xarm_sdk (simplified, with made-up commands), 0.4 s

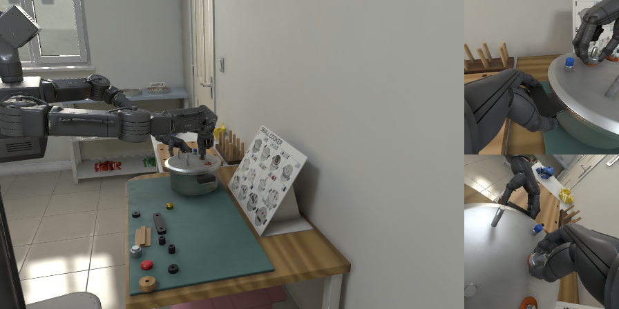R 662 -70 134, 0 0 -100, 35 94 0, 20, tips 13 22 104, 20 54 106, 5 54 106, -8 33 55, -18 33 50. L 610 54 90, 0 -64 -77, -100 -1 1, 60, tips 13 -11 105, 17 -82 105, 3 -83 105, -11 -79 102, -23 -79 90. Base. Camera 184 -1386 624, 40 86 -33, 91 -42 0
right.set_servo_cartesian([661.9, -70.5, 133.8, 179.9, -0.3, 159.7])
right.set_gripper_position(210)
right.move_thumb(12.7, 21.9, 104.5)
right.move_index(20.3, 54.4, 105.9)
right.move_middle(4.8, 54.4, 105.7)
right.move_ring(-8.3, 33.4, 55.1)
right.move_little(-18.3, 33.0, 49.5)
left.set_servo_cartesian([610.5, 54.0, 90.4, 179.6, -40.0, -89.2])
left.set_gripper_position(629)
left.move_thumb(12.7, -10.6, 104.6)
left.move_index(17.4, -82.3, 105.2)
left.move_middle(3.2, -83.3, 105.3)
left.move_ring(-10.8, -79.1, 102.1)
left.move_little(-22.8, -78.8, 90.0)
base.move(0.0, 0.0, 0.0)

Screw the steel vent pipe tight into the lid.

right.set_servo_cartesian([663.2, -70.7, 134.7, 180.4, -0.3, 126.3])
right.set_gripper_position(24)
right.move_thumb(15.5, 49.5, 94.1)
right.move_index(18.1, 39.3, 100.6)
right.move_middle(4.8, 41.1, 99.4)
right.move_ring(-8.3, 33.5, 51.5)
right.move_little(-17.5, 33.1, 47.1)
left.set_servo_cartesian([610.2, 53.8, 90.7, 179.6, -40.0, -89.2])
left.set_gripper_position(484)
left.move_thumb(12.6, -13.8, 104.4)
left.move_index(17.6, -79.1, 106.2)
left.move_middle(3.2, -84.4, 105.3)
left.move_ring(-10.6, -78.4, 102.1)
left.move_little(-22.7, -78.9, 89.9)
base.move(0.0, 0.1, 0.0)
